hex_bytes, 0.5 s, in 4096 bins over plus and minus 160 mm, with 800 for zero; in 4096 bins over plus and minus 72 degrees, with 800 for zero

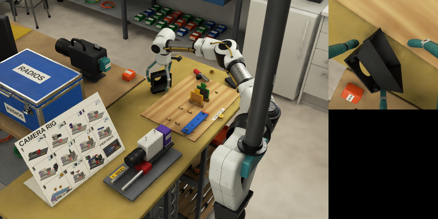R -7 1219 1707, -7 99 14, -56 8 -83, 111, tips 0 -62 199, 54 31 200, -53 31 199. Base. Camera 1300, 0 64 77, 100 -1 0

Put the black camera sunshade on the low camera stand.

80080080080080080081B8008678017387928008747C0806800800800
